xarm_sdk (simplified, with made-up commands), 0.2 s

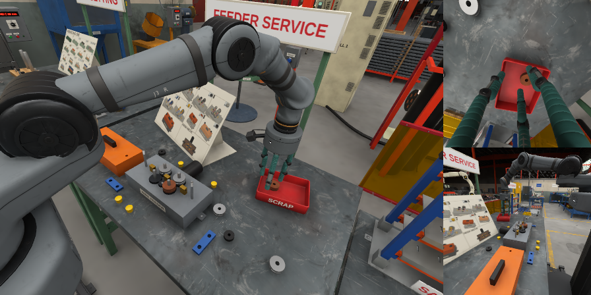R 676 -75 894, 1 0 -100, 15 99 0, 58. Base. Camera 178 -286 1385, 60 53 -60, 70 -71 7
arm.set_servo_cartesian([675.7, -75.3, 893.9, 179.7, 0.6, 171.1])
arm.set_gripper_position(385)
base.move(0.0, 0.0, 0.0)

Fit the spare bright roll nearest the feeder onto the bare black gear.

arm.set_servo_cartesian([638.5, -65.3, 892.1, 180.1, 0.2, 185.2])
base.move(0.1, -0.1, 0.0)
